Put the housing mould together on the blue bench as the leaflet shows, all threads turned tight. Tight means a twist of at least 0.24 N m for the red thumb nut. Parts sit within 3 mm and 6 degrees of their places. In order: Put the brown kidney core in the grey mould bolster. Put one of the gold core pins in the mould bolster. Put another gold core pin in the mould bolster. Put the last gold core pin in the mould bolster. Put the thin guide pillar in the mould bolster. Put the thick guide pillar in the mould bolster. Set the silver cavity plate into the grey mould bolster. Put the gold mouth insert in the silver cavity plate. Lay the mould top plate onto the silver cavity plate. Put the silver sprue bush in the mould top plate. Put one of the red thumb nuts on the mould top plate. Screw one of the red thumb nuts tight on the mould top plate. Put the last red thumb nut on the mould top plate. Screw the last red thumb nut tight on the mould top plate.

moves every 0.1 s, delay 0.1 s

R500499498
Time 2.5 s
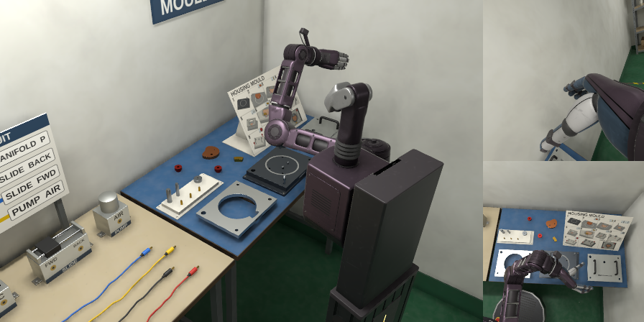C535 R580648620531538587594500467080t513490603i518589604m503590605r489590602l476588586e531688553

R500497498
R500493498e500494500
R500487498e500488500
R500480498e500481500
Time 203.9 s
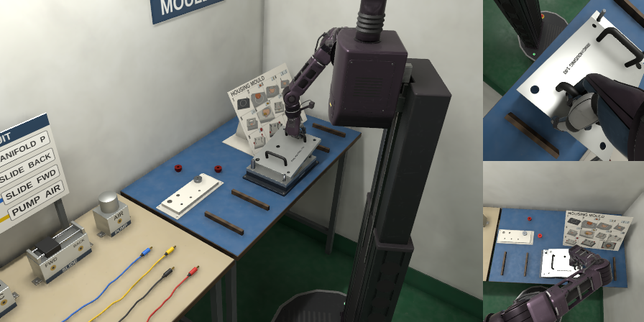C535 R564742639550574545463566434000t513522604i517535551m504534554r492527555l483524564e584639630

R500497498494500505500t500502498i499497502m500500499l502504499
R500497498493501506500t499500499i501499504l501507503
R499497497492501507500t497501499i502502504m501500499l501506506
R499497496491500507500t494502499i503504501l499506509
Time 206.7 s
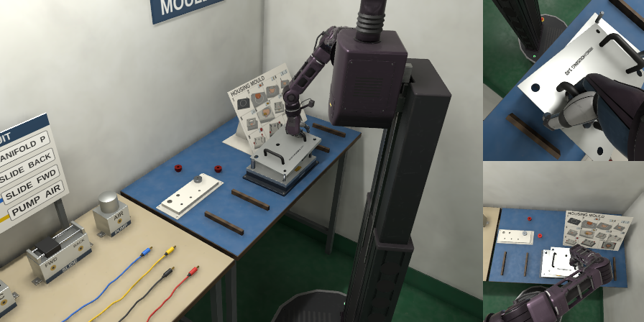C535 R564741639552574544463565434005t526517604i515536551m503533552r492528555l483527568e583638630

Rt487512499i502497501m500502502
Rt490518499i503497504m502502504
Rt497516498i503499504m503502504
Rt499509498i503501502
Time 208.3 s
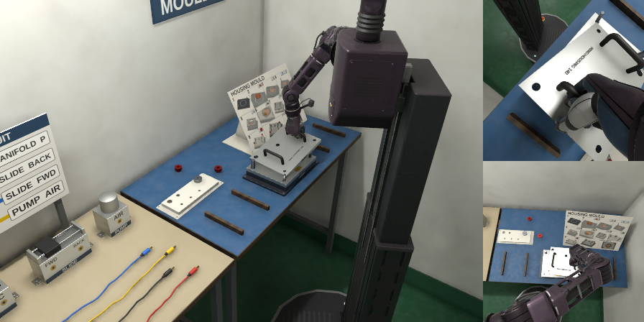C535 R564740639553572545465567435000t508526602i520533557m507536559r492528555l483527568e582637631

R495484493504499496500i497501491m497498494r501499499
R494483492505498496500i497501492m497499492l501500500
R494483492505498496500t507499500i497502492m496500492r499500499
R494481491504498496500t508499501i497502493m496500493r499501499
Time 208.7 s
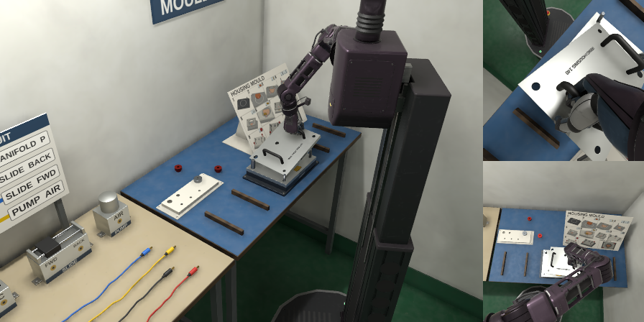C535 R562734637557564552471575440000t510525602i517536552m503534552r493528555l483528568e581636631

R494481490504498496500t509499501i498501495m498499496r498501499
R494483490503498496500t512500500i499499497m502499499r499502499
R494485491502498497500t508501500i502497500m504499504r499502500l501500500
R496485492501498498500t498503500i503496503m504501508r500501501
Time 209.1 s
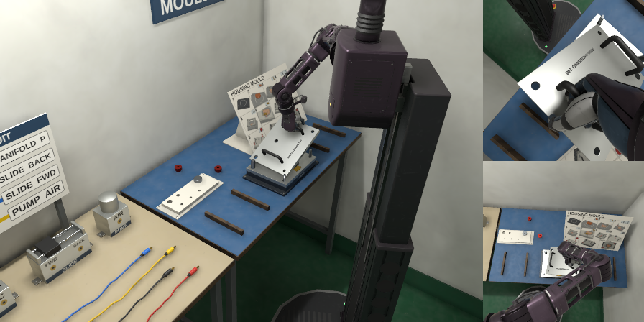C535 R559728634559556558477580445000t522521603i516536552m504533550r491529554l483528568e580636631

R497487494500498500500
R499488495498498502500i500501500m500502501r502498501
R500489496496499503500i499502497r503496500
R501490496495499504500i498502494m499500497r503495499l500499500
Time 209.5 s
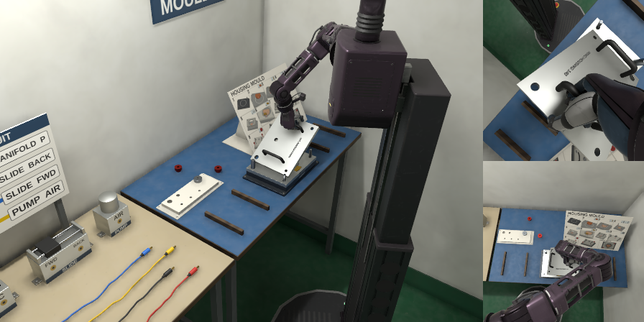C535 R559725633558556559478581445002t518521604i518537556m505535555r493528556l483528568e580633632

R500492497495499504500i497501492m499499498r502497498l500499499
R499493497495499504500m499498497r500499496
R498494497495499504500i498498494r498502495l502499497
hold
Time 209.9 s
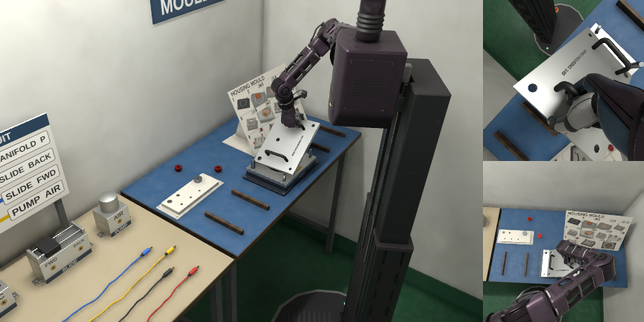C535 R559723633557559558478578442003t518519604i516538553m504533553r493527554l482528568e581631632

hold
R500496497
hold
R500494496
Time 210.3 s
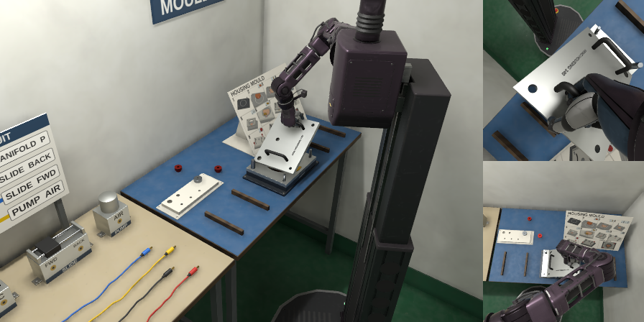C535 R559723633557559558478578442003t517519604i516537553m504533552r492528553l483528568e581631632

R500493496497500504500
R500490496498500505500
R501487496499499506500
R501485495499499507500
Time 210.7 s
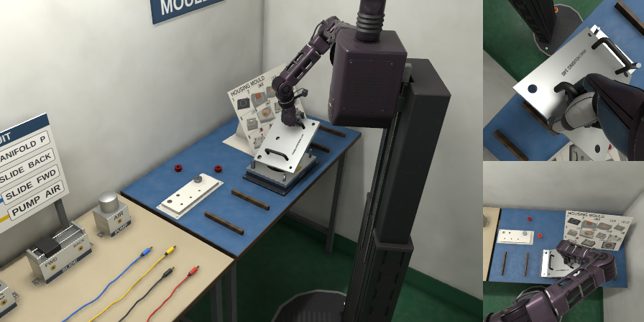C535 R559721633555559559477579443004t517518604i516537553m504533552r492528553l483528568e581628633

R500485494498499507500
R499486492498499507500
R497487490498500507500
R495489488
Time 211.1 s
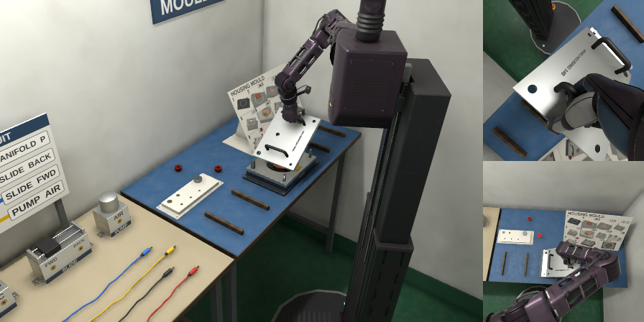C535 R559717631551561561473579444004t517518604i516537553m504533552r492528553l483528568e582623633

R493492488
R492495487497500504500
R492496486
R492496487
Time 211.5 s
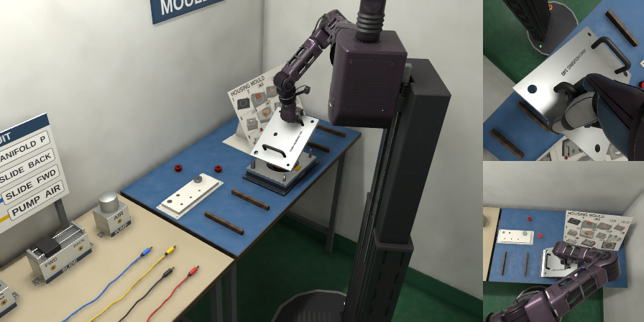C535 R556716627551561561472579445004t517518604i516537553m504533552r492528553l483528568e582625633

R492496488
R494496490
R496497492
hold
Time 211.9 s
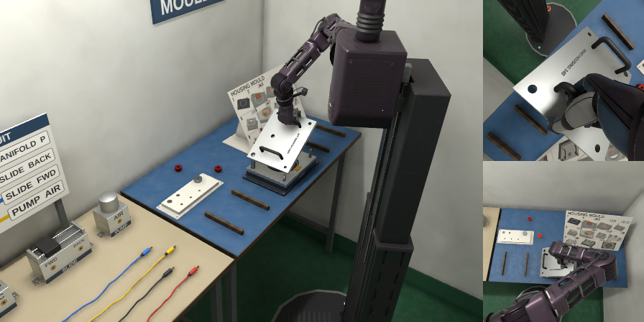C535 R553716624551561561472579445003t517518604i516537553m504533552r492528553l483528568e581628633

R499496496496500504500
R499495497496500505500
R499495497496500505500
R500496497496500505500
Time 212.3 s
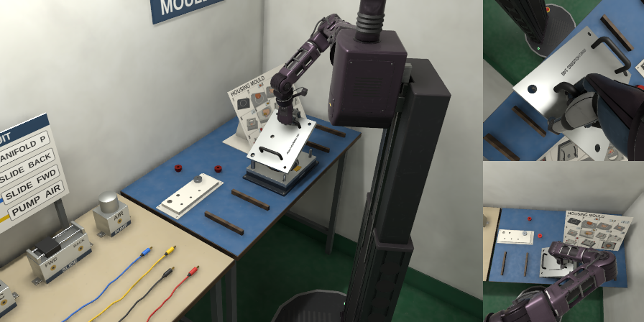C535 R553716624550562560472578444003t517518604i516537553m504533552r492528553l483528568e581628633

hold
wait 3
R499496496
R499496495496500504500
hold
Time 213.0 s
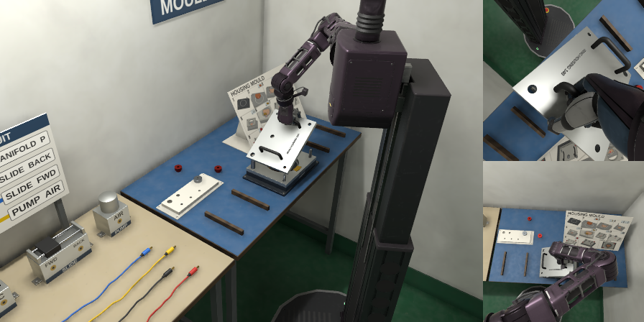C535 R553716624550563560471577443004t517518604i516537553m504533552r492528553l483528568e581627633

hold
R500496497497500504500
hold
hold
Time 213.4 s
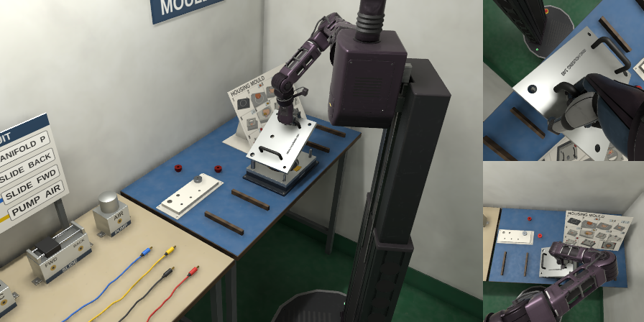C535 R553716624549563560470577443004t517518604i516537553m504533552r492528553l483528568e581627633

R499497497
R500498498496500505500
R501501499495500506500
R502502500494500506500
R502504501493500506500
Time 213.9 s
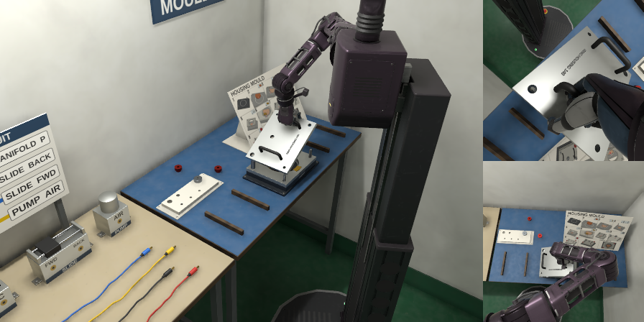C535 R554718625548565558469575442004t517518604i516537553m504533552r492528553l483528568e582626633

R502504501493500506500
R502504501493500507500
R502504500493500507500
R502504500493500507500
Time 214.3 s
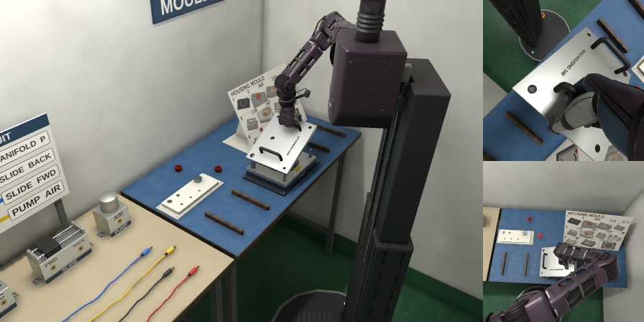C535 R554722626546570555466571438004t517518604i516537553m504533552r492528553l483528568e582625633

R502505500493501506500
R502504500494500506500
R501502499494500506500
R501500498i502498501m501501502r500500502l501499500
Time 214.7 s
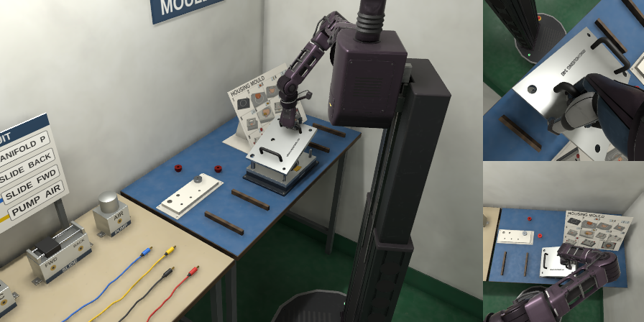C535 R555725628543574552463567435004t517518604i516537553m504533552r492528553l483528568e583626633

R501498497495500505500i503498502m501502503r500501504
Ri503498502m501503504r500501505l501498500
Ri503497497m501503502l501497498
Ri501498493m500502500r499501500l501496496
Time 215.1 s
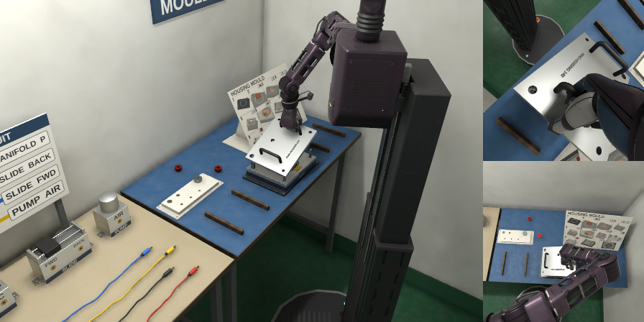C535 R556726628542576550462565434004t517518604i519535558m505535556r492529558l483529570e583625633

Ri499500491m500500497r499500497l503495493
hold
hold
hold
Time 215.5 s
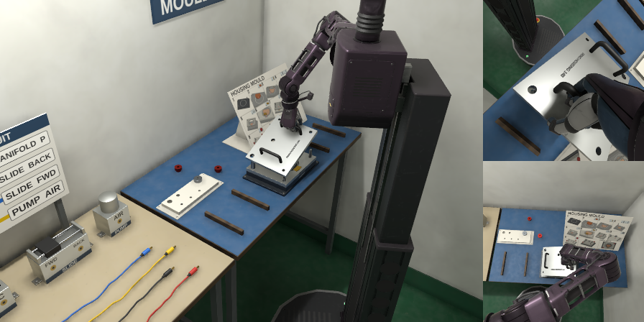C535 R556726628542576550463565434005t517518604i518536555m505536554r491529556l483527568e583626633

hold
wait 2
R500495495
hold
R500495494495500503500
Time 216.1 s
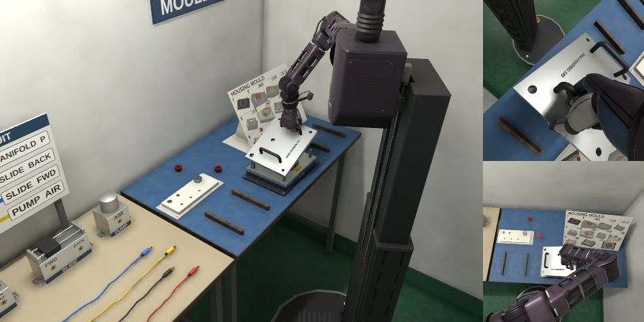C535 R556726628542575550462565434005t517518604i518536555m505535554r491529556l483526567e583626633

R500495493495499502500
R499495494495499503500i499499498m499498500r501499499l502502501
R500495494i498498497m499497499r502499498l502503501
Ri498498496m498496499l502504501
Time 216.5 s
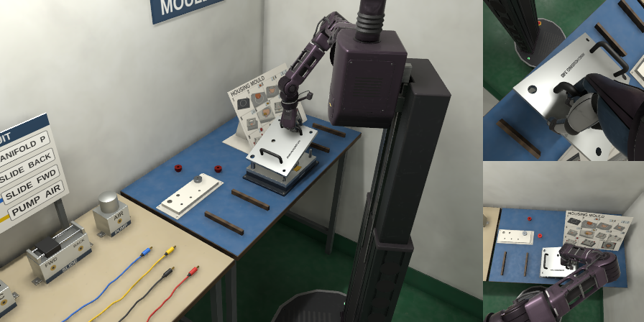C535 R556726627543576549464564432004t517518604i517536556m504534555r492529556l484529569e583626633

R500496496i498498494m498497498r502499496l502501499
Ri499499492m499498497r500499495l502499498
Ri500500492m501501497r499498495l502496496
hold
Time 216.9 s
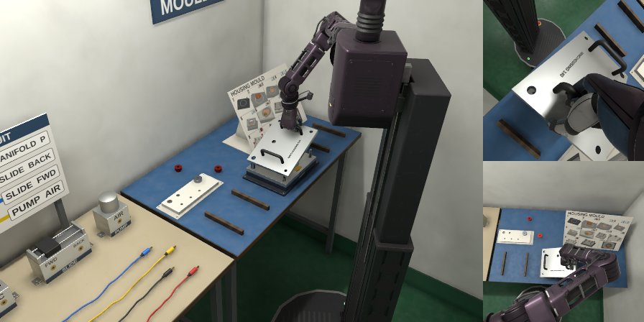C535 R556726627543576549464564432004t517517604i517536554m503532553r493528554l485530569e583626633

R499495496
hold
R498495497
R498495497496501504500
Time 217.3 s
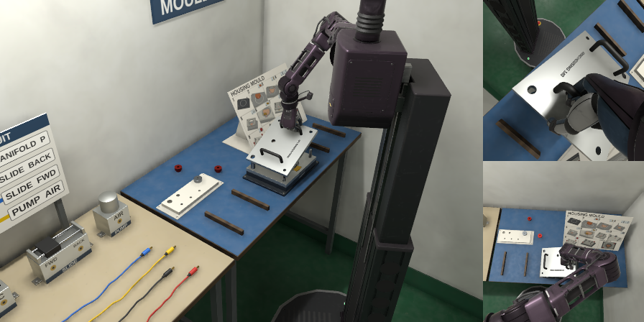C535 R556726627543576549464564432004t517517604i517536554m504533552r492528553l484528568e583626633

R498496497
R499498497495501504500
R500499497495500504500
R500500497495500505500
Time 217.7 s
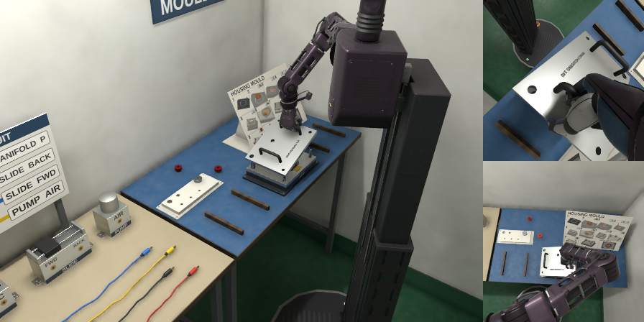C535 R555727628543577547463563432004t517517604i517536554m504533552r492527553l484528568e583627633

R500500497495500505500
R501499497
R501498497
R500497496496500505500
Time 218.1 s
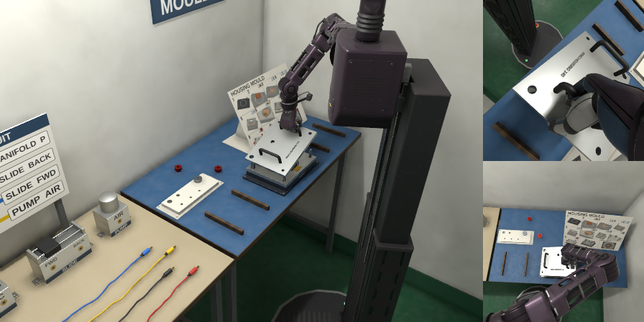C535 R556729628543578546462561431004t517517604i517536554m504533552r492527553l484528567e583627633

hold
R500496496496500504500
hold
hold
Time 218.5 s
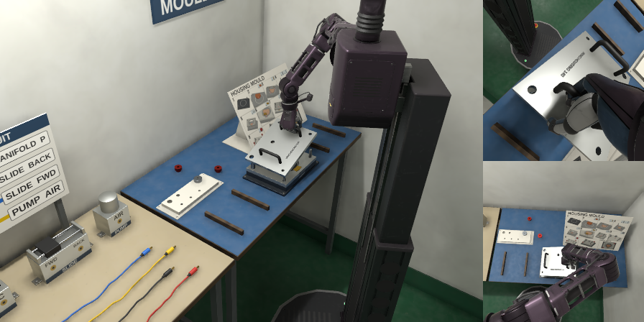C535 R556729628542579545461560430004t517517604i517536554m504533552r492527553l484528567e583627633

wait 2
R500496496496499504500
R501497496
R501498495
R501498495496500504500
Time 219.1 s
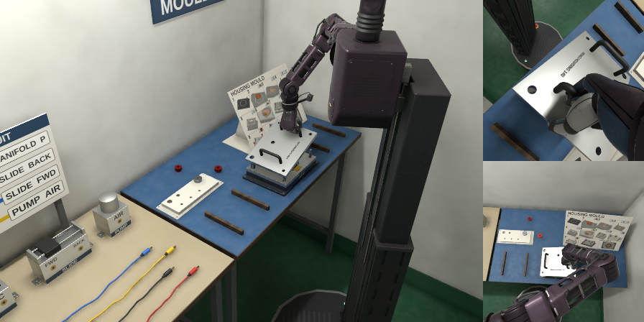C535 R556730628542579545462560430004t517517604i517536554m504533552r492527553l484528567e583628633

R501497495495500504500
R501497496
hold
R500496496
